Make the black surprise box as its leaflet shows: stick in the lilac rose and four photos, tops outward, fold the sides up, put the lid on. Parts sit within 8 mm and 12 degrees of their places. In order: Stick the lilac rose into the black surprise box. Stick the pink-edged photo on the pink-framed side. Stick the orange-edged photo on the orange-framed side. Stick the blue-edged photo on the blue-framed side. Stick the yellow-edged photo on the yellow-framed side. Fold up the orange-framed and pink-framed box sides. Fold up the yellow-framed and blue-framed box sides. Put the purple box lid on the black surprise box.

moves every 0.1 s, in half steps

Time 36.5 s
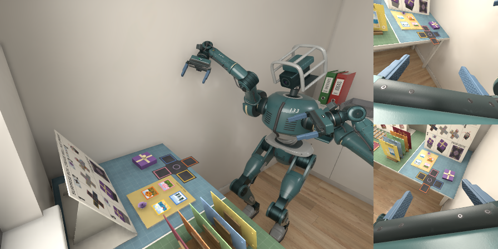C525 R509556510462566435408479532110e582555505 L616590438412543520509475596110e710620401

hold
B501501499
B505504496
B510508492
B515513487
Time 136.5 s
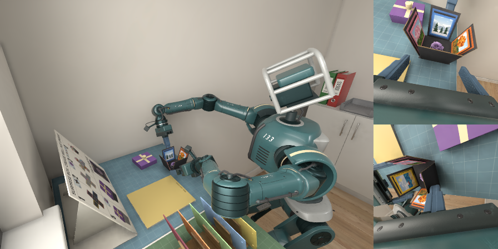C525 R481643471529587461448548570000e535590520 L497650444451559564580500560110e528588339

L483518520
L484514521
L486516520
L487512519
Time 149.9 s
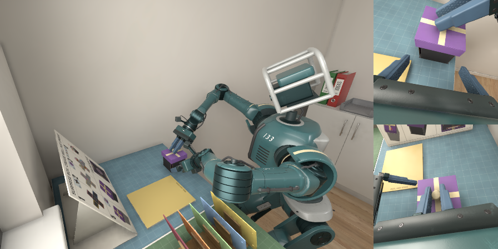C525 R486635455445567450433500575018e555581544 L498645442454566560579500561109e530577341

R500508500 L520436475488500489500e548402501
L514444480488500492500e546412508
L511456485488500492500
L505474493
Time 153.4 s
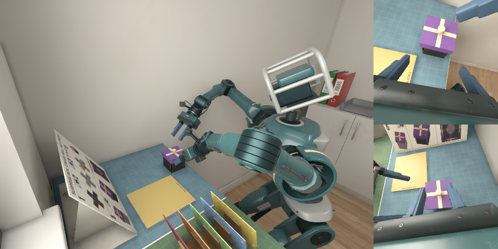C525 R491617459445567451434500575045e563575548 L502631438459574553579500561109e540558342

done
